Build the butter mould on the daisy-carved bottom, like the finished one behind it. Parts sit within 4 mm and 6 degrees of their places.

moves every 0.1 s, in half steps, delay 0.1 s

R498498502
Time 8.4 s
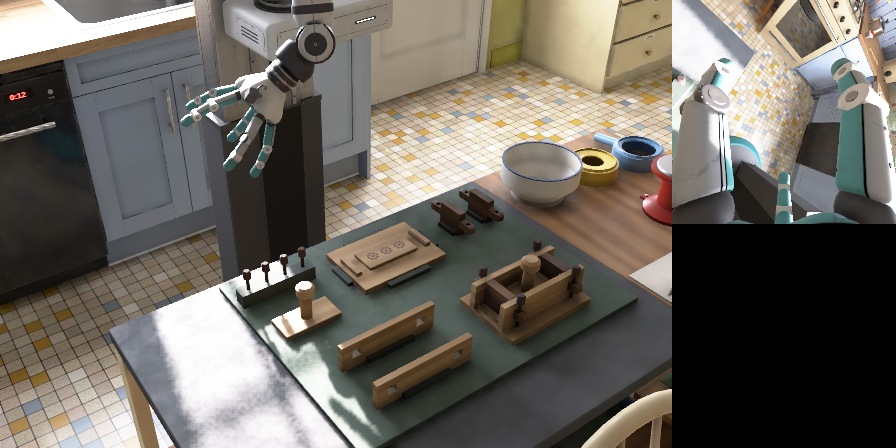C535 R439667562427565479469497595158t500410647i585472647m553573647r447573647l415472647e476531612

R504502501496504497500t500504500i496501500m498497500r502497500l504501500
R514506500493510491500t500507500i493502500m496494500r504494500l507502500
R528510500486516484500t500510500i491503500m494492500r506492500l509503500
R542514500481524477500t500510500i491503500m494492500r506492500l509503500
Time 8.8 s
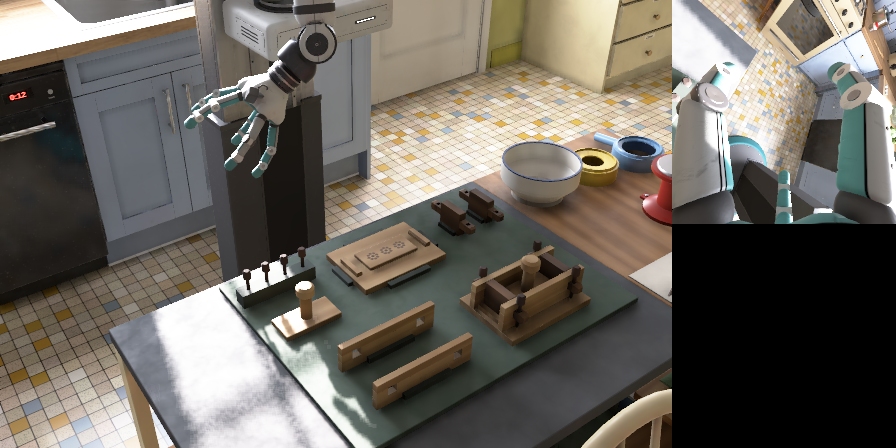C535 R442669562430569480476504597149t500417647i578474647m548567647r452567647l422474647e477531612

R551518499477532473500t500508500i490503500m494492500r506492500l510503500
R557520497476538469500t500506500i490503500m494492500r506492500l510503500
R559522498476540467500t500505500i490504500m494491500r506491500l510504500
R559522498476540467500t500506500i490504500m494491500r506491500l510504500
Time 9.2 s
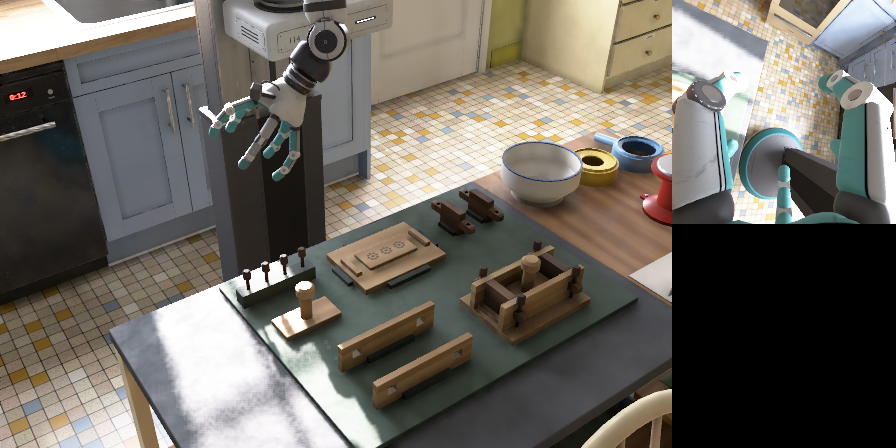C535 R455673562442580484506524597126t500427647i566478647m541557647r459557647l434478647e479531613

R559520500478542469500t500507500i490504500m494491500r506491500l510504500
R559520500480542469500t500507500i489503500m493491500r507491500l510503500
R559520500482544469500t500508500i489503500m493491500r507491500l511503500
R559518500482544469500t500508500i489503500m493491500r507491500l511503500
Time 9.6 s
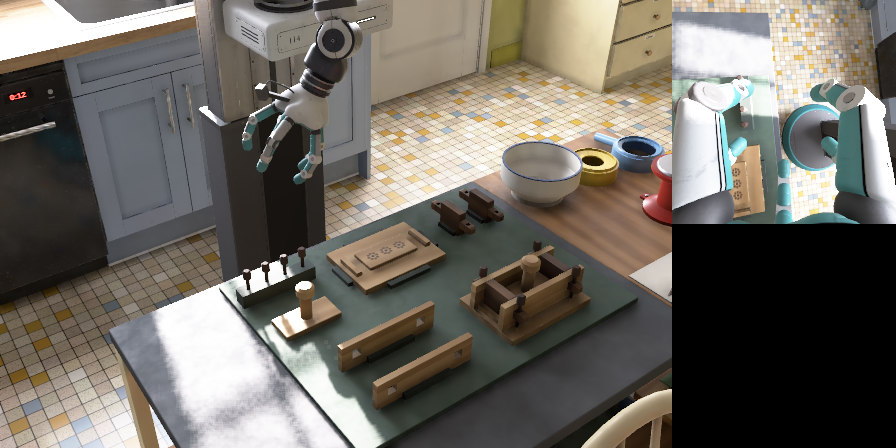C535 R469678561456589487542533584102t500436647i554482647m533546647r467546647l446482647e481532613

R561518500482544469500t500509500i489504500m493491500r507491500l511504500
R560518502484546470500t500509500i489504500m493491500r507491500l511504500
R560516502486548470500t500509500i489504500m493490500r507490500l511504500
R562514502488546470500t500510500i494502500m496494500r504494500l507502500
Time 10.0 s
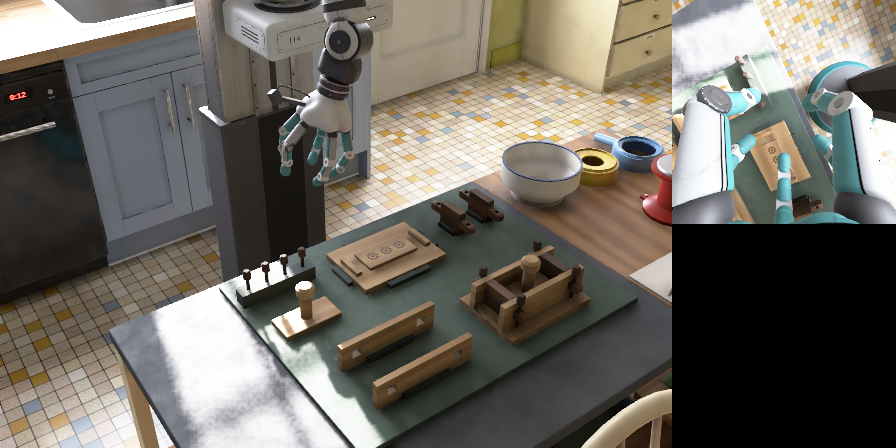C535 R481682561470595488571531563080t500446647i543486647m526537647r474537647l457486647e483532612

R564514504488546470500t500510500i494502500m497495500r503495500l506502500
R564514506490548472500t500511500i496501500m497496500r503496500l505501500
R564512506492548473500t500506500
R564510506490550472500t500506500
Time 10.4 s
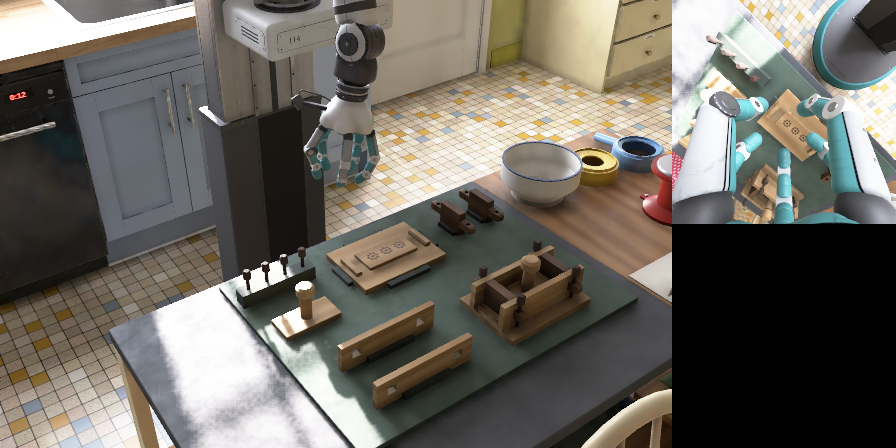C535 R498686562487598487595516526060t500459647i535489647m521530647r478530647l465489647e487533612

R565510509490550472500t500503499i496501499m498497499r502497499l503501499
R563508510491550475500t500507498i491503497m495493497r505493497l508503497
R563506510493550475500t500502500i500500499m500501500r500501500l499500500
R563506512493550473500i503499501
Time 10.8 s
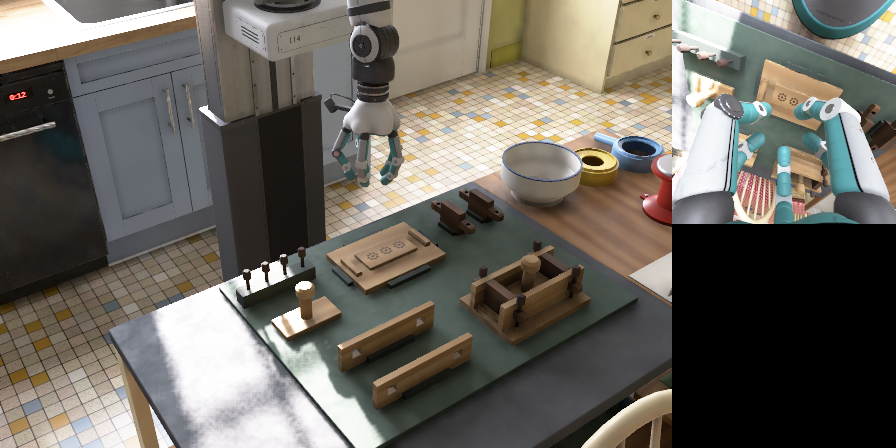C535 R513688563500598482599498488049t500465646i530490645m518525645r482525645l470490645e491534613

R559506514495550473500m503504501r497504501l496499501
R557506514497550473500
R555504513500550472500
R553504513502550472500
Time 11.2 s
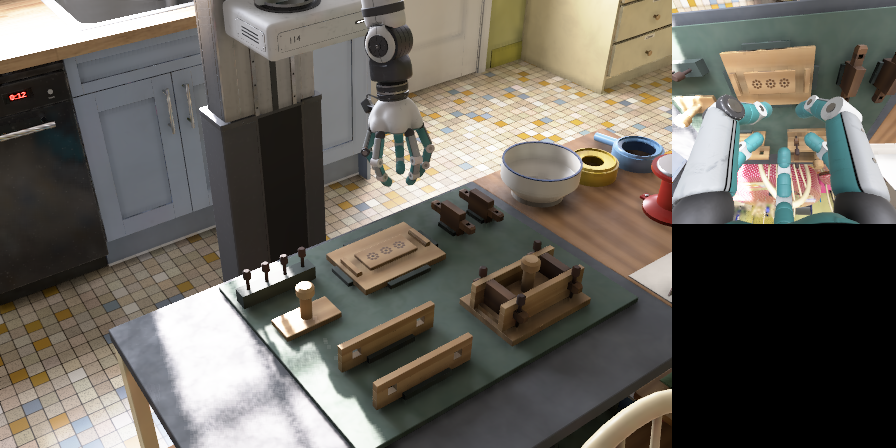C535 R525689565510597478588481457056t500464647i534489647m521529647r479529647l466489647e494535613

R549502512504548472500
R547502514504546472500
R542502516506546473500
R540504515510548471500
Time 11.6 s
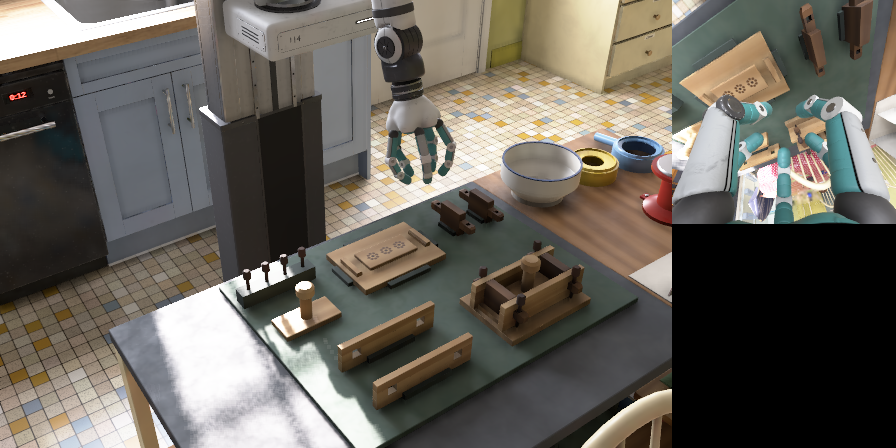C535 R536689567521594474561467428056t500464647i534489647m521529646r479529646l466489646e498536614

R538502515512548471500
R534500515512548471500
R530500514512548471500
R528500514514548472500
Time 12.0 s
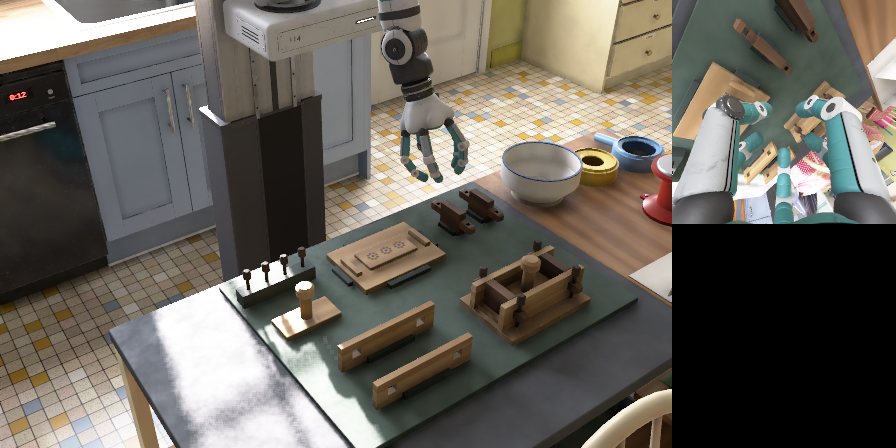C535 R545690570532591472519465408056t500464647i534489647m521529646r479529646l466489646e502538615

R526500514514546472500
R524498513514548472500
R522498513514548472500
R519498513514548474500
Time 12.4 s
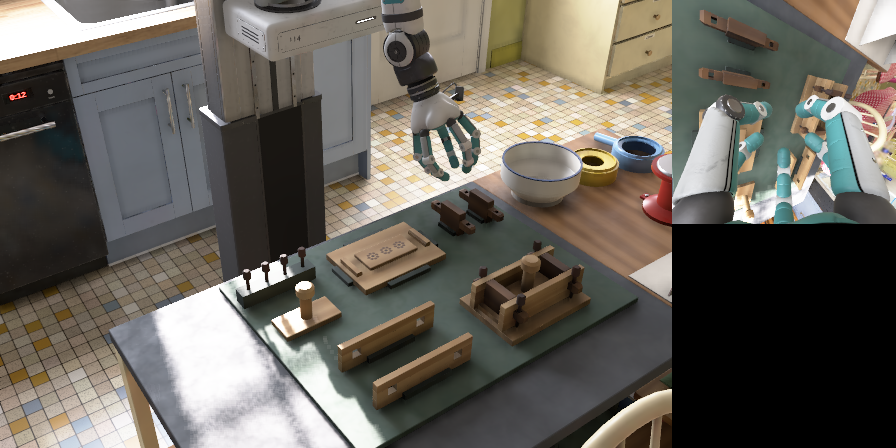C535 R552690573540586468478475406056t500464647i534489647m521529646r479529646l466489646e505539615

R514500514514548474500
R512500516514548474500
R508498515513548476500
R504498515511550475500
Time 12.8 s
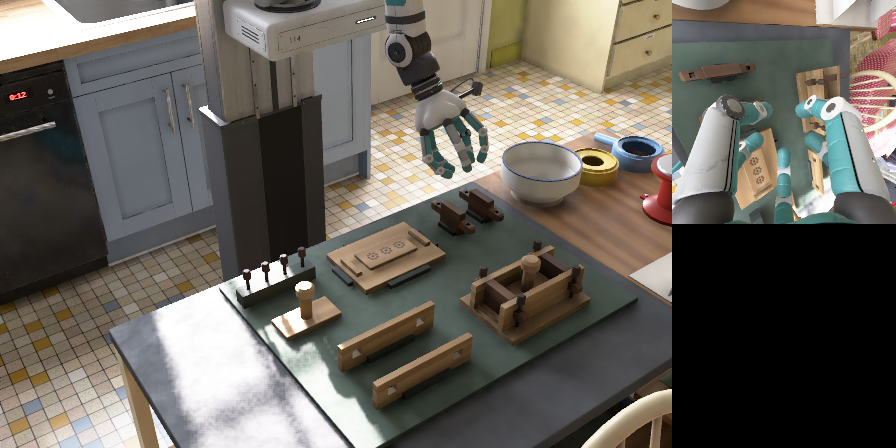C535 R555690576543582462442492419056t500464647i534489647m521529646r479529646l466489646e509540617

R500500514511550475500
R498504514511548475500
R498512514509548475500
R496526516509548479500
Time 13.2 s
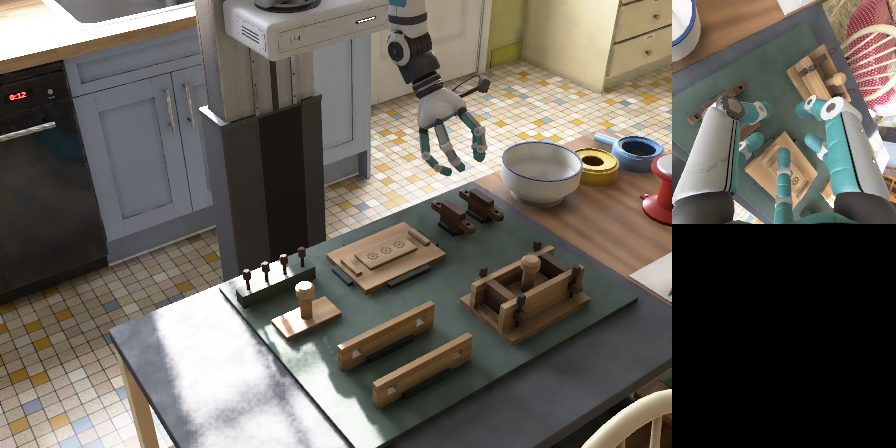C535 R556691578541577452417511446056t500464647i534489647m521529646r479529646l466489646e515543620

R496544514508540485500
R497560510507528493500
R497562504504516497500
R498552502502506500500
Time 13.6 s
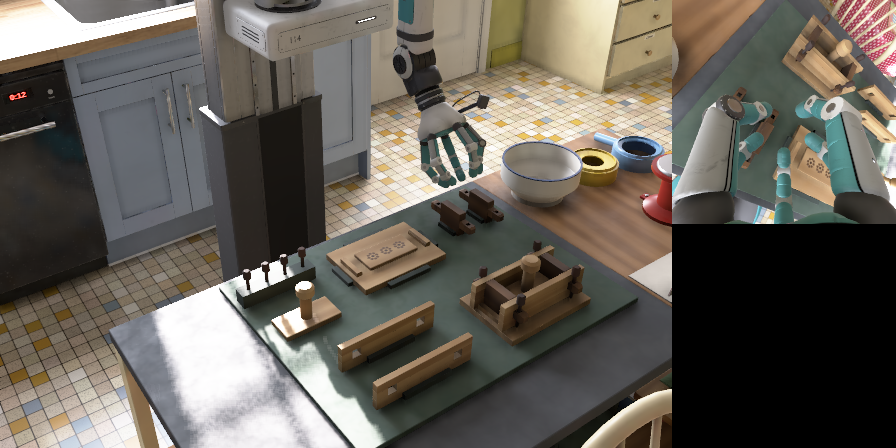C535 R556703580535577447408520467056t500464647i534489647m521529646r479529646l466489646e526553618

R496534501
hold
hold
hold
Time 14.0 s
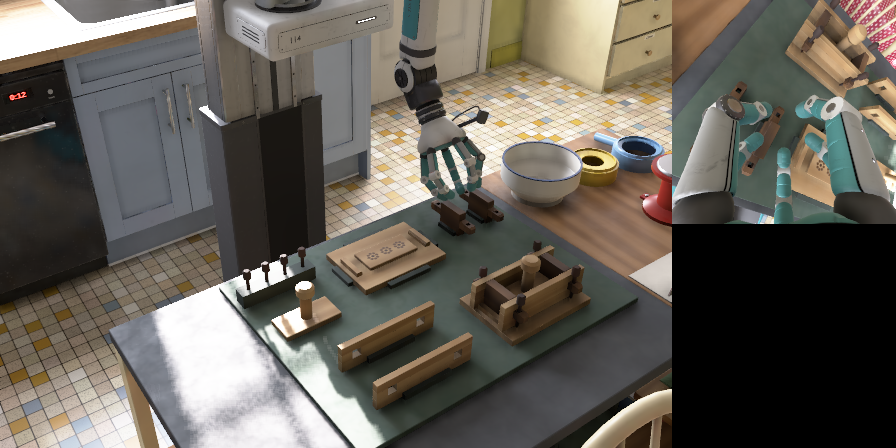C535 R555708580535578447407519467056t500464647i534489647m521529646r479529646l466489646e528557617

hold
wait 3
R496496501
hold
hold
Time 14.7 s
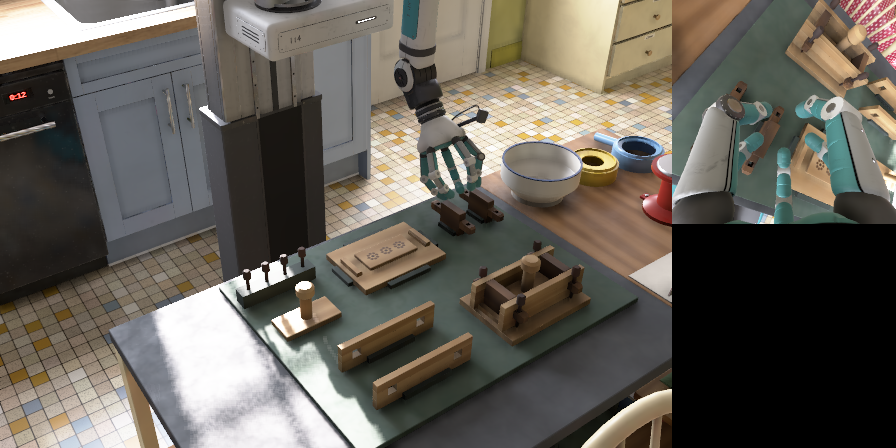C535 R555707580535578447407519467056t500464647i534489647m521529646r479529646l466489646e528557617

hold
R496512501
R494526503
R496534503
R497536504t500502500i498501500m499499500r501499500l501500500
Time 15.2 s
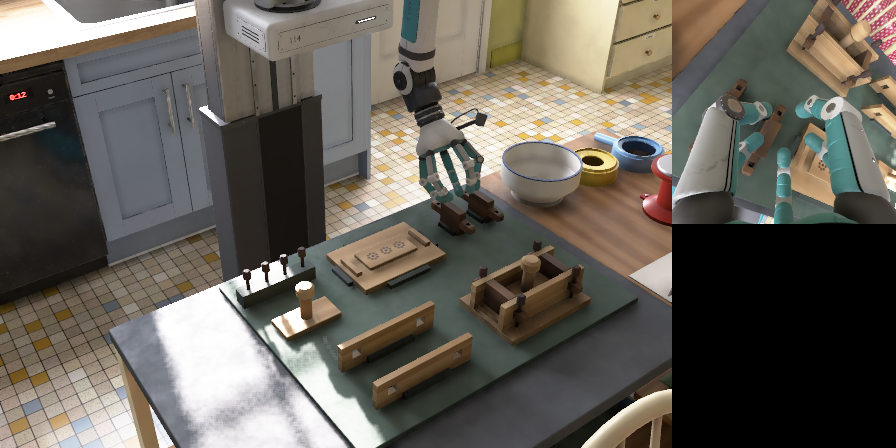C535 R555710581535578447407519467056t500464647i534489647m521529646r479529646l466489646e530560616

R496542501502498500500t500506500i494502500m497496500r503496500l505501500
R496544501
R496536499t500506500i494502500m497496500r503496500l505502500
R498526502t500506500i494502500m497496500r503496500l505502500
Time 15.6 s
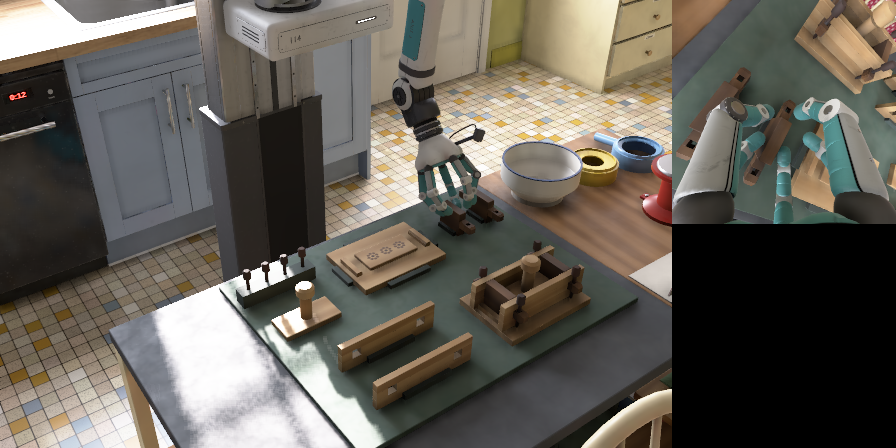C535 R555719581535578448408519467049t500468647i530490647m519527647r481527647l469490647e534569613

R498512502t500506500i494502500m497496500r503496500l505502500
Rt500506500i494502500m497496500r503496500l505502500
Rt500506500i499500499m497496500r503496500l505502500
Rt500506500m497496500r500499500l500500499
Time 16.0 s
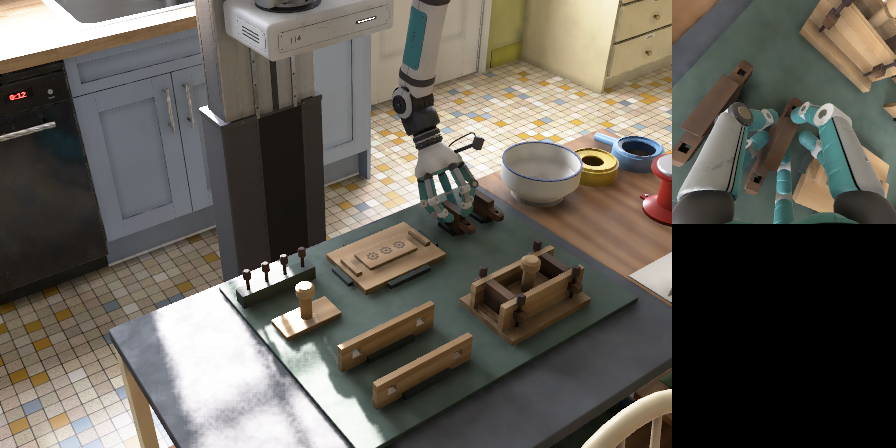C535 R555723581535578448408519467036t500476647i525492648m516522647r484522647l475492647e535572612

Rt500506500m497496500r499500500l499500500
Rt500506500m497496500
Rt500506500m497496500
Rm497496500
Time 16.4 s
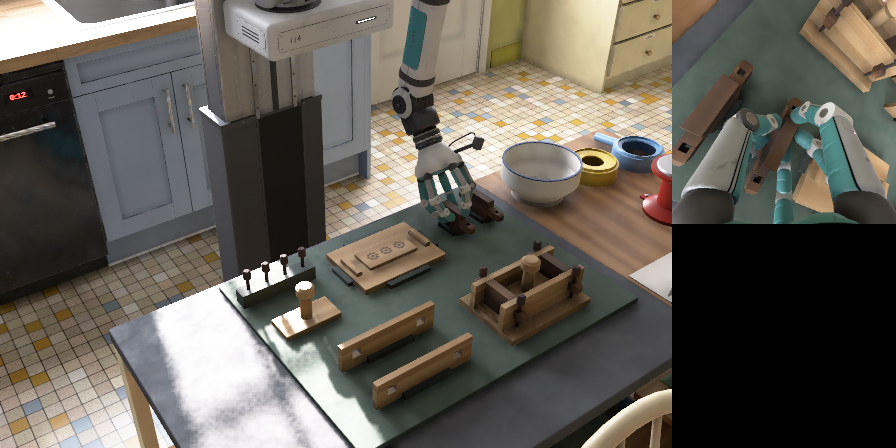C535 R555723581535578448408519467027t500484647i526492647m512517647r484523647l474491647e535572612

Rt500500499m497495500
Rm497495500
Rt500505498i497501499m498497498r502496498l504502498
R496496499t500507497i495502498r503495497l506502497
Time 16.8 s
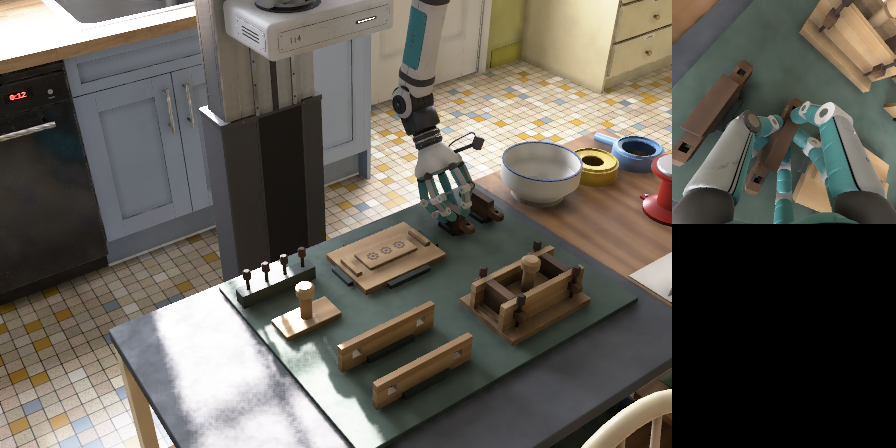C535 R555723581535578448408519467025t500484647i526491647m510514648r484523647l474491647e535572612

R498480500t500507498r503495498l506502498
R494460497t500505498m498496497l503501499
R479444487i497500499m498494497l502502500
R459440472m499494497l501502500
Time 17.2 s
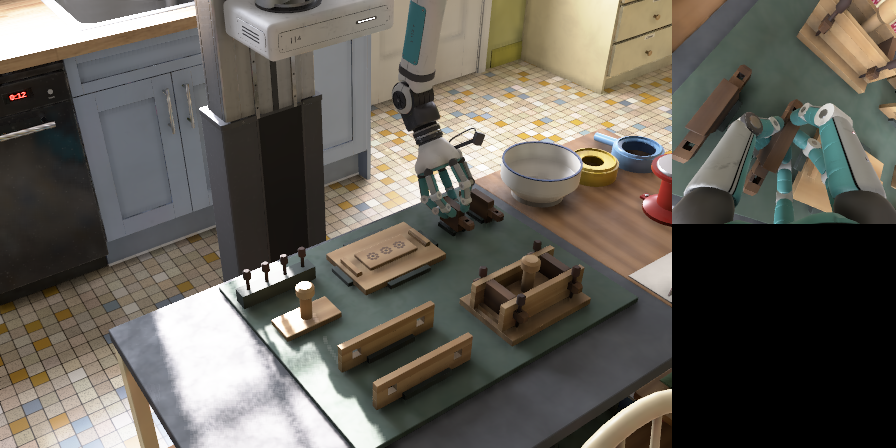C535 R554719581535578448408519467022t500486647i524493646m509515647r486522646l478492646e533568613

R435458455
R417480443
R411492438
R409494438
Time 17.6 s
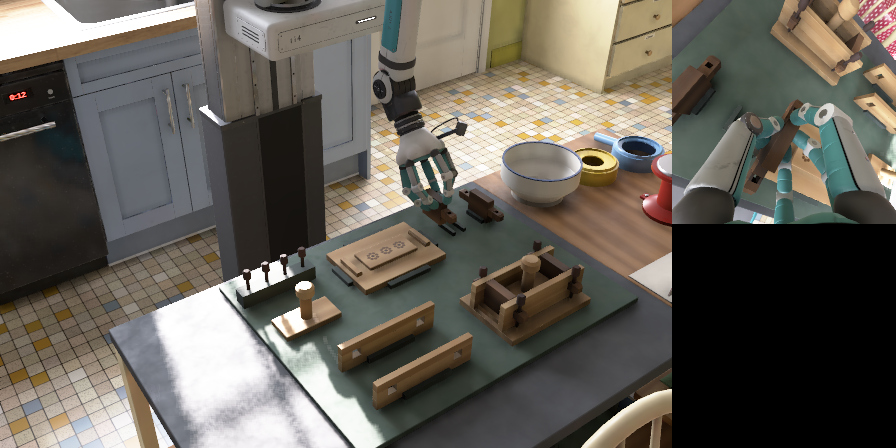C535 R542710572535578449408519467022t500486647i524493646m509515646r486522646l477492646e520560604

R409494438498502500500m500494498r500495499l501503499
R409494438
R411494438
R411496438
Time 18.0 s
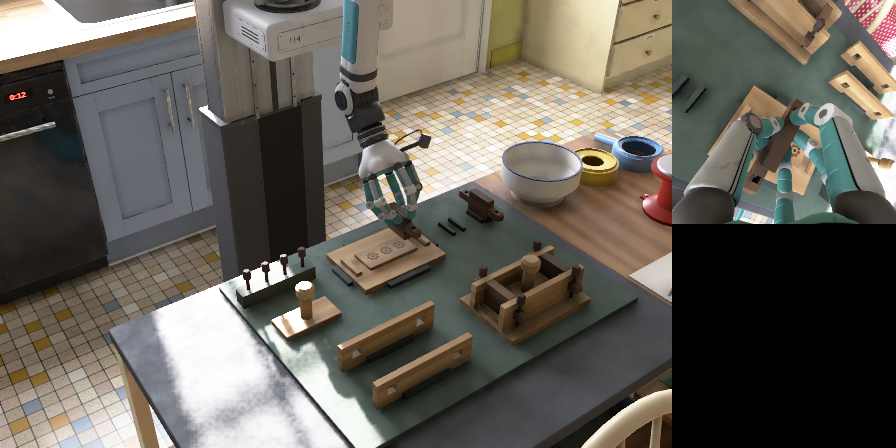C535 R520709557535578448408519467022t500486647i524493646m510515647r486522647l477492646e496559588

R419504443
R430516452
R457526472
R485530490
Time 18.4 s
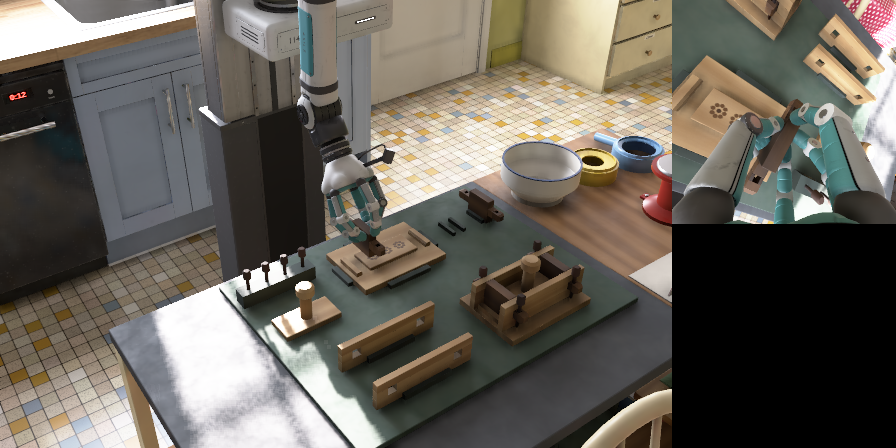C535 R504712545535578448408519467022t500486647i524493646m510515647r486522647l477492646e481562581

R500520500
R500508502
hold
hold
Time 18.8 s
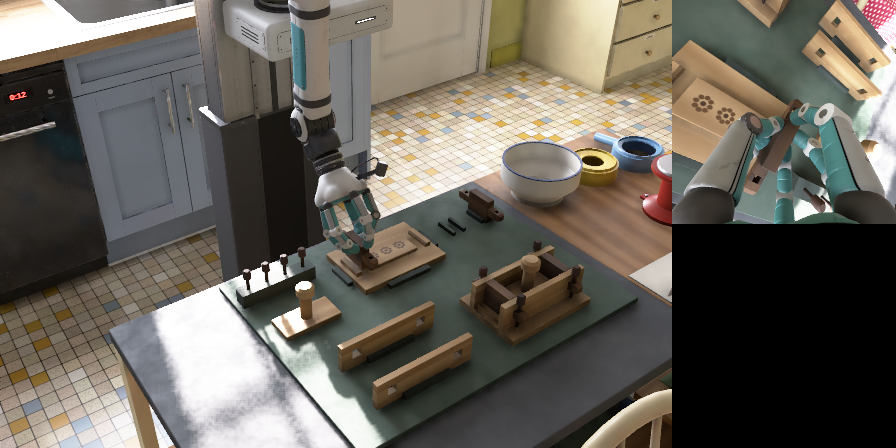C535 R503716545535578448407519467022t500486647i524493646m510515647r486522647l477492646e481565579

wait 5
R500498502
hold
hold
hold
R501502506500496500500
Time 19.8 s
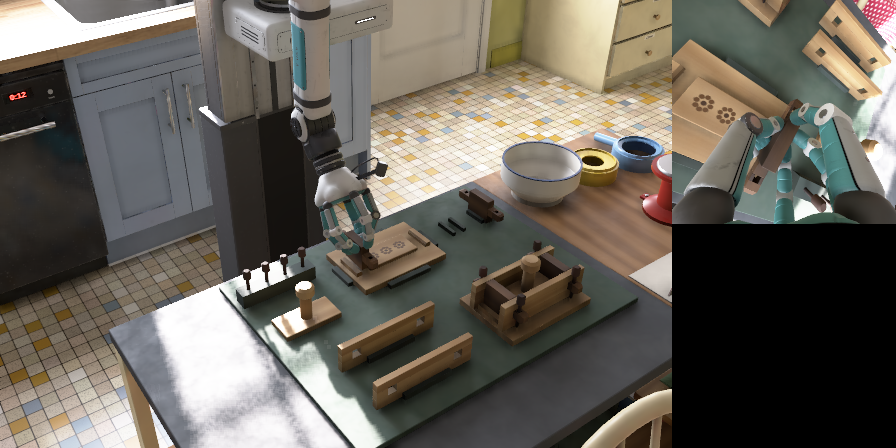C535 R503716545535578448407519467022t500486647i524493646m510515647r486522647l477492646e481565579

R503504506500492502500
R501506504
R500508502
R498508502
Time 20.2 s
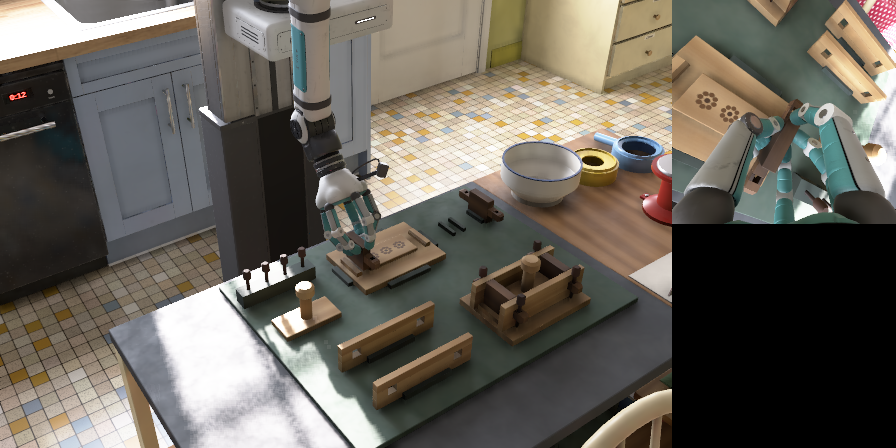C535 R504718546536578449409518464022t500486647i524493646m510515647r486522647l477492646e482567578

R500508502
R500508502
R500506502t501503498i497500499m499495498r499496498
Rt500501500i499500500m500498500r500499500l500501500
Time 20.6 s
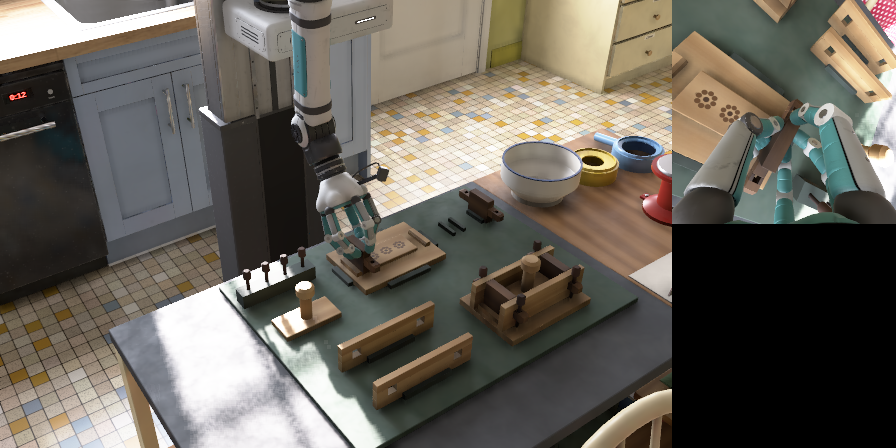C535 R504719546536578449408518464022t500486647i524493646m510515647r486522647l477492646e482568578

Rt500499500i501500500m500501500r500501500l499500500
Rr499501500
Ri501500500m501501500l499500500
Rt500499500i501499500r498501500l498500500
Rt500497500i503499500m502502500r497502500l496499500
Rt500491499i506498500m505506499r495505500l493498500
Rt500486499i510497500m506508499r494507500l490497500
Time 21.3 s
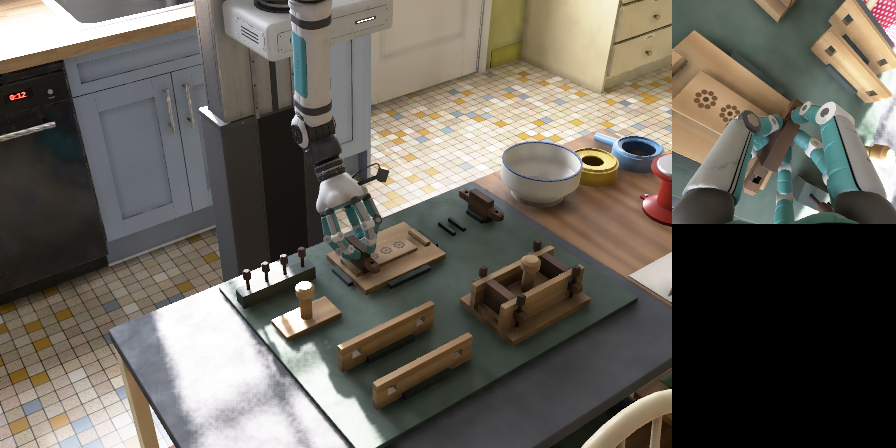C535 R504719546536578449408518464031t500481647i528491646m512518647r483525646l473491646e482569577

Rt500486500i511496500m507509500r493508500l490497500
Ri507497500r496505500
Ri503499500r498501500l497500500
Ri499500500r500499500l500501500
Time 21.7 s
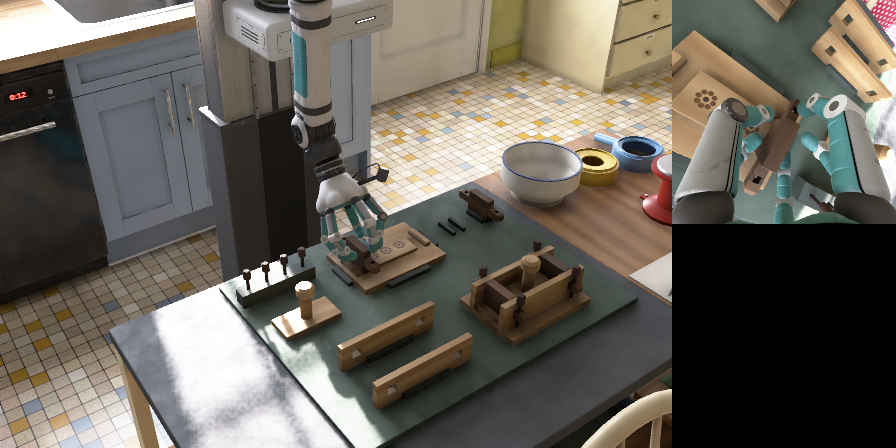C535 R504719546536578449408518464053t500467647i537488646m519527647r477531646l464488646e482569577

Rr501498500l502501500
Ri498501500r502498500l503501500
Ri497501501r502497501
Ri497501500r502497500l503501500
R498496502t500497500i499500500m502502500r500499500l500500501
R498480502t500496500i502499500m503503500r499502500l498499501
R500458502i501499500
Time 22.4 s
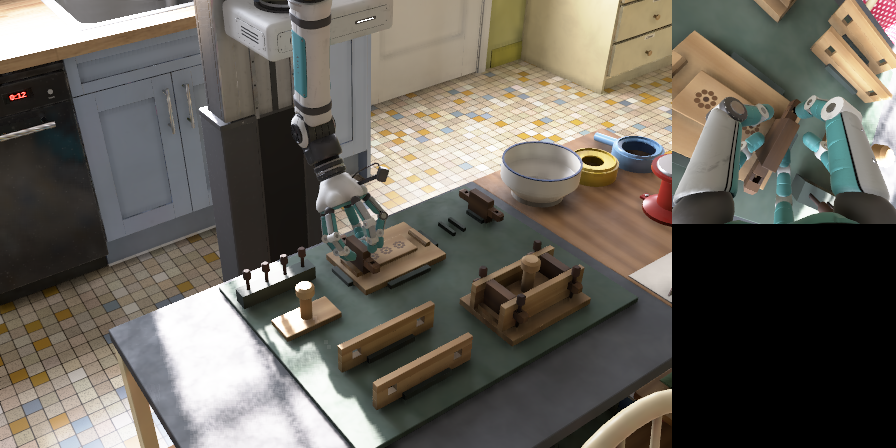C535 R504719546536578449408518464053t500466647i534489647m520528647r479528647l467489647e482568578

R502434502i501500500l498499500
R509422509i499500500m500500499r500499500l500500499
R539438529t500501500m500499500r500499500
R570466550
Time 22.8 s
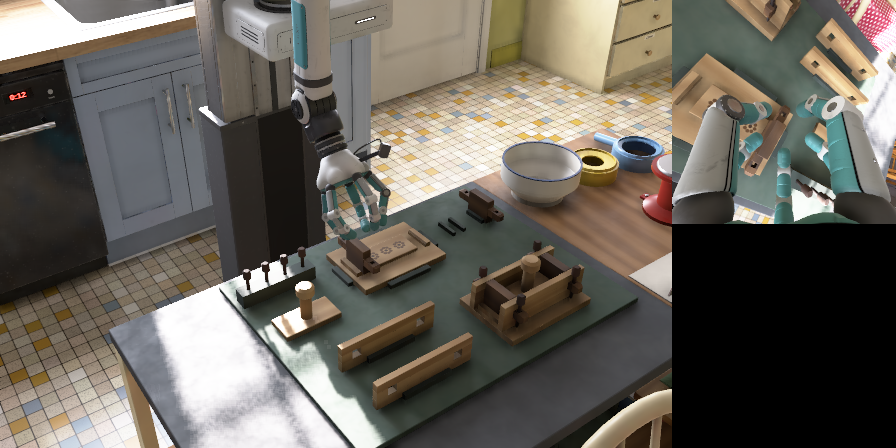C535 R506705547536578449408518464057t500463647i535488647m521529646r479530647l466489646e481556585

R587488562
R590496564
R588500566500502498500
R588502566
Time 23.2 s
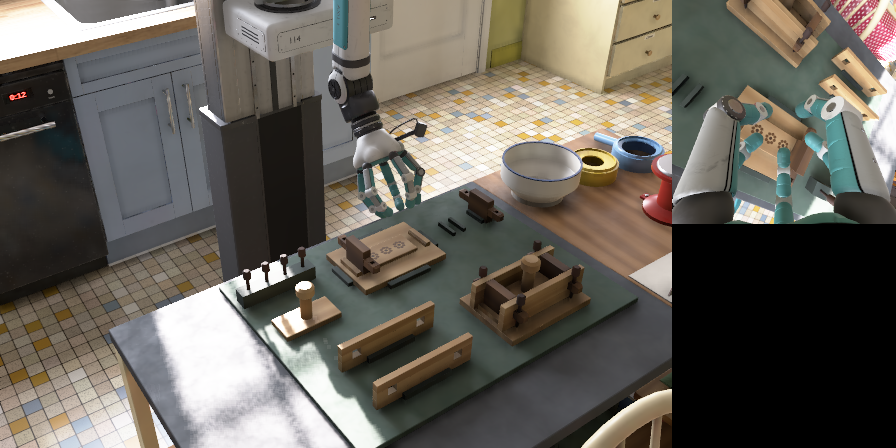C535 R527703562535578449408518465056t500464647i534488647m522529647r479529647l466489646e503552597

R588502566
R588502564
R586502564
R586502564500502498500
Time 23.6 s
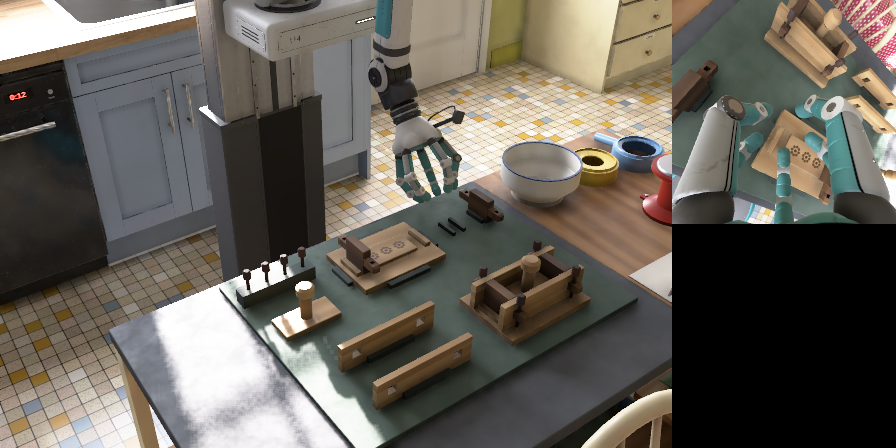C535 R547704576535578448408519465056t500464647i534488647m522529647r479529647l466489646e520553611

R586502564
R587502562
R579510557500500500500
R568520549
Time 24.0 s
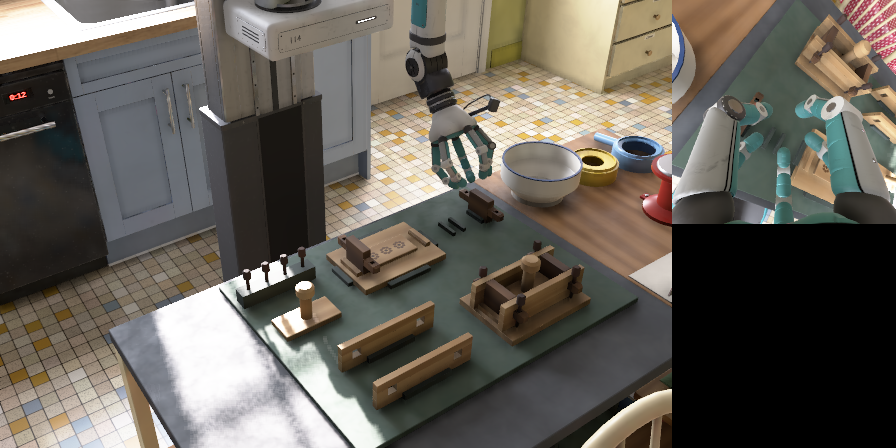C535 R566705589535578448408519467056t500464647i534488647m522529647r479529647l466489646e532555627

R540530532
R513534512
R498522500
R496506497500500498500
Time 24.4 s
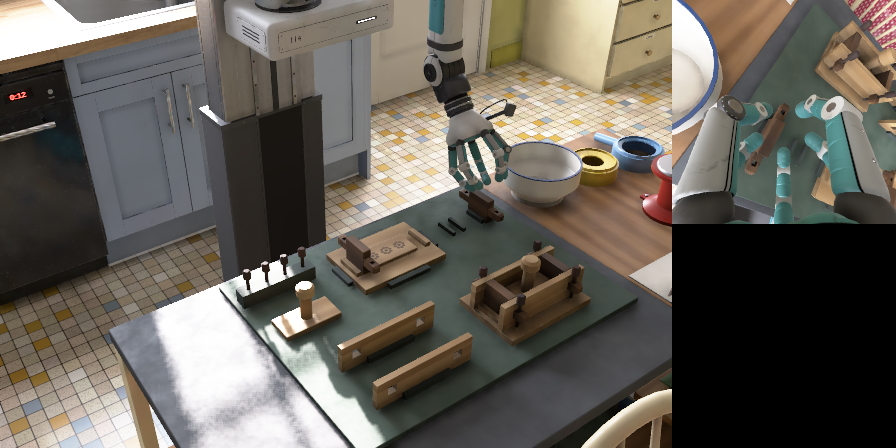C535 R572711593535578448408519467056t500464647i534488647m522529647r479529647l466489646e537561630

hold
hold
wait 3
R496496499
hold
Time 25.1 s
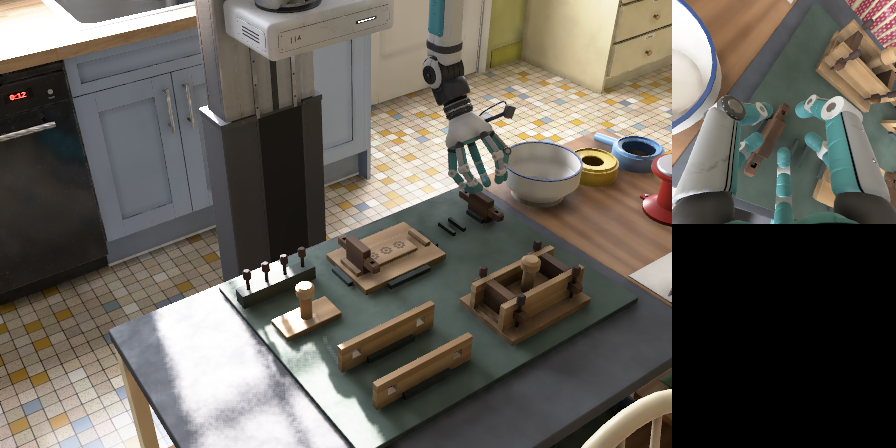C535 R572711593535578448408519467056t500464647i534488647m522529647r479529647l466489646e538561629

R496498499
hold
hold
hold
R498514500
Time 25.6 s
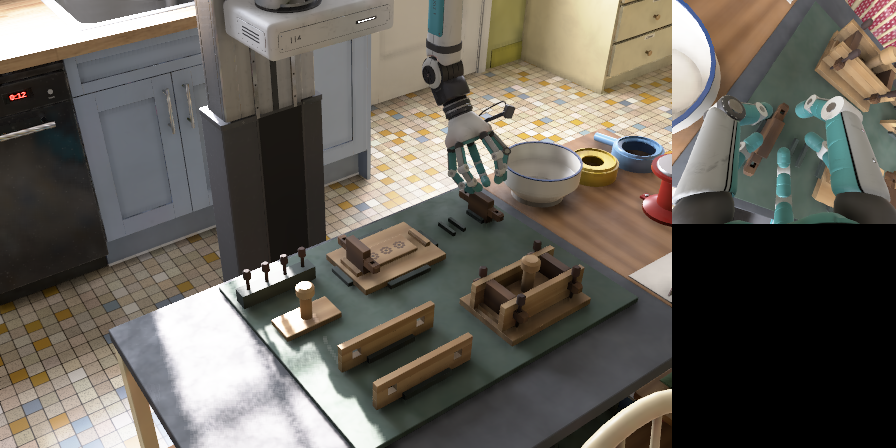C535 R571711592535578448408519467056t500464647i534488647m522529647r479529647l466489646e538561629

R498530498t500503500i498501500m498499500r502498500
R498542498t500506500i495502500m496496500r503496500l504501501
R498544500t500506500r503496500
R496536501t500506500i495502500m497496500r503495500l504501500
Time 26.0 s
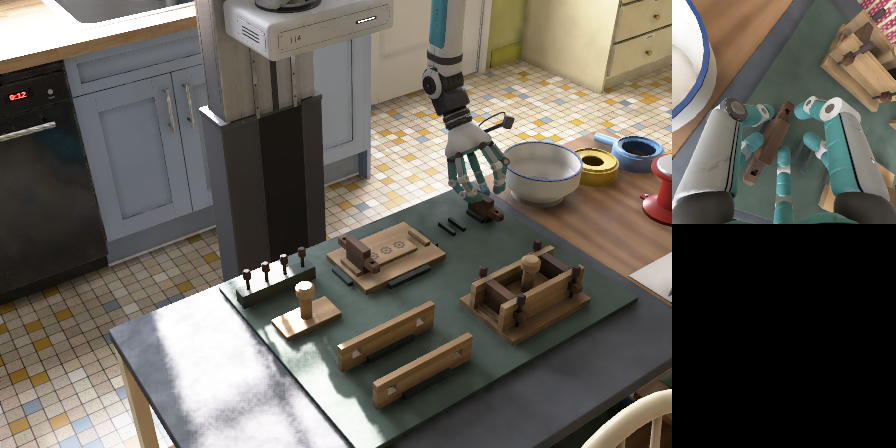C535 R571720592535578448408519467047t500470647i531490647m519526647r481526647l468490647e542570627

R498522502t500506500i495502500m497495500r503495500l505502500
R498510500t500506500i495502500m497495500r504495500l505502500
R498502500t500506500i495502500m497495500r504495500l505502500
Rt500506500i495502500m497495500r504495500l505502500
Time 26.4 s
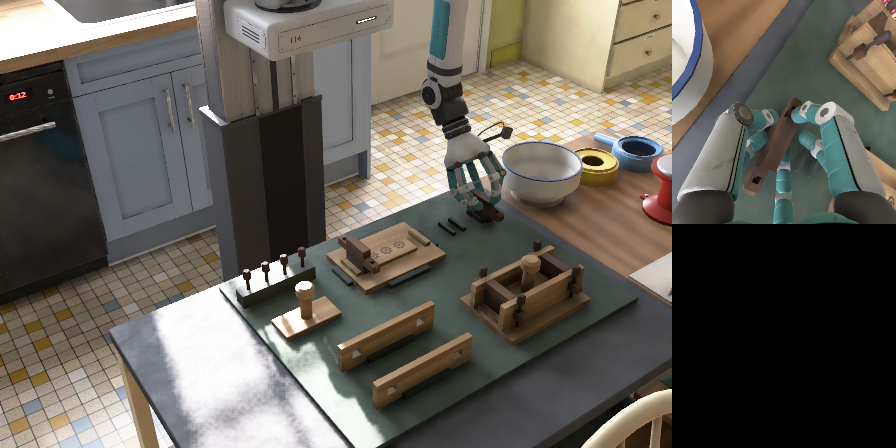C535 R571723592535578448408519467036t500476647i526492647m516522647r484522647l472491647e543573627

Rt500506500i499500500m496495500r500499500l501500500
Rt500506499i500500499m496495499r500500499l500500499
Rt500506500m496495500
Rt500506500m497496500
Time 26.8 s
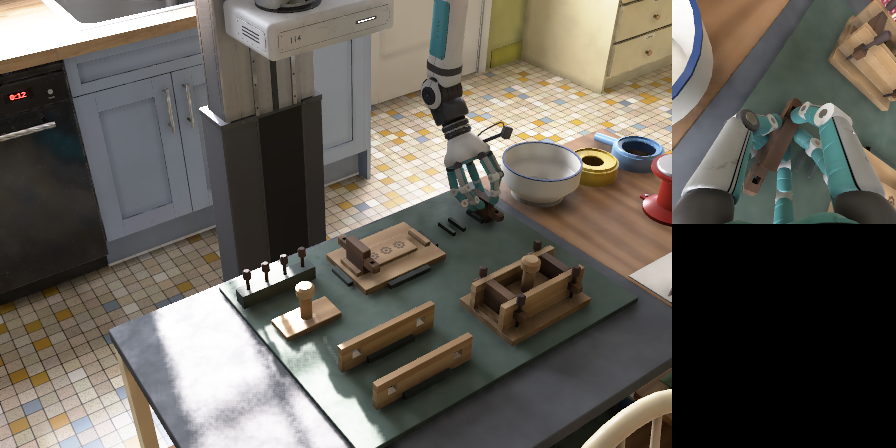C535 R571723592535578448408519467025t500484647i526492647m511515647r486521647l474491647e543573627

Rt500500499m497496500
Rt500503499i498500500m498498499r501497499l501501500
Rt500505497i495502498m497495496r503494497l505502498
Rm497496497
R498496502r502495498
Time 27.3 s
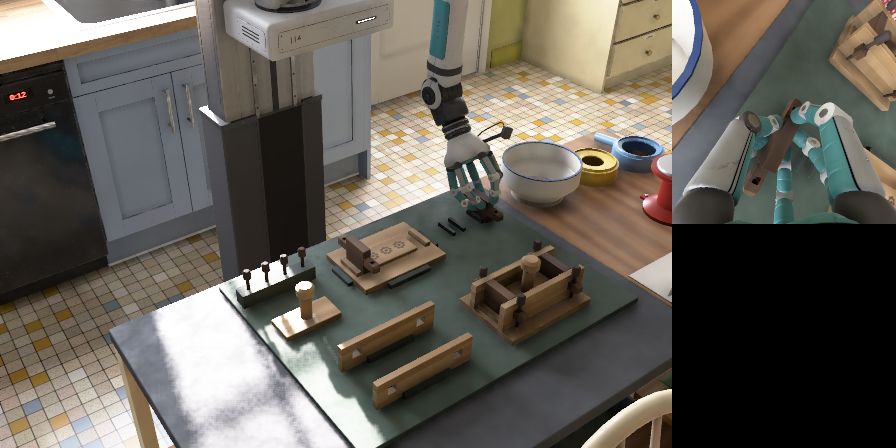C535 R571723592535578448408519467021t500485647i525492646m509514647r487520646l475491646e543573627

R498482500i496500499r501496499l502502499
R494464497m499495498
R479452487
R459452474500502500500
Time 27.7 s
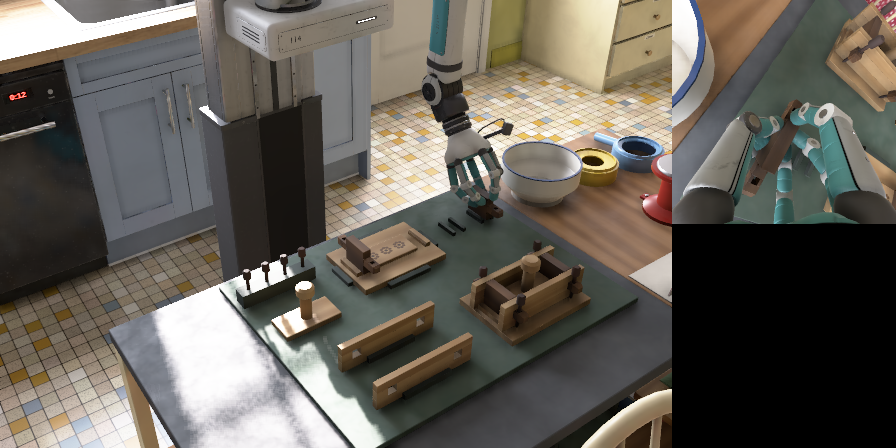C535 R571718592535578448408519466021t500485647i524492646m509514647r487521646l476491646e540567627

R437466457
R422482445
R417490441
R417492441
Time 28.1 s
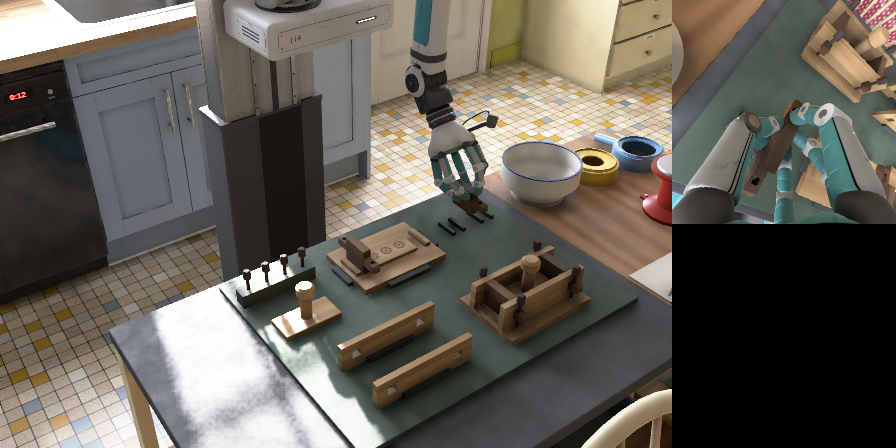C535 R557712582535578448408519467021t500485647i524492646m509514647r487521646l476491646e530562614

R419492443m499494497
R419494443
R422498447l501503499
R433506455
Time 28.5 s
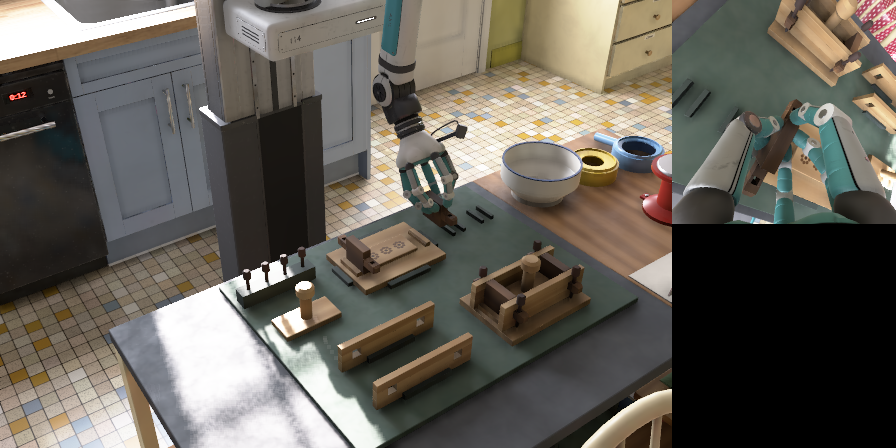C535 R540711569535578448408519467021t500485647i524492646m509514646r487520646l476491646e517561599

R459516472
R485522490
R498518500
R500508502
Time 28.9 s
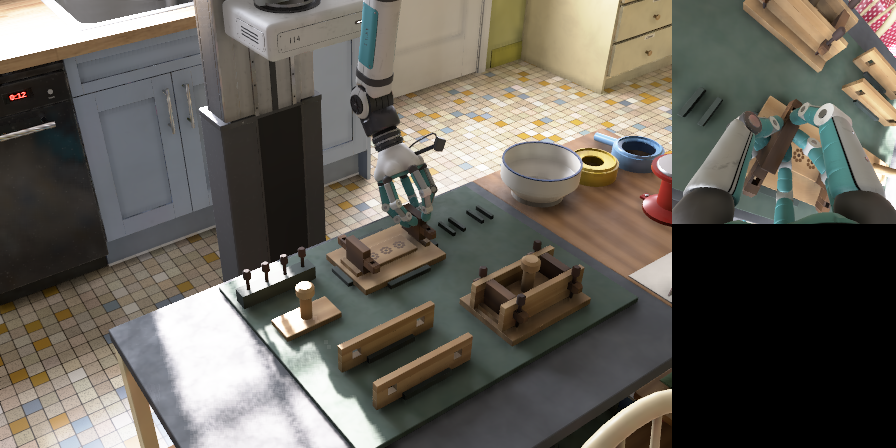C535 R533715564535578448408520467021t500485647i524492646m510514646r487521646l476492645e513564594

hold
hold
hold
Ri496501498m499494498r500495499l500502500
hold
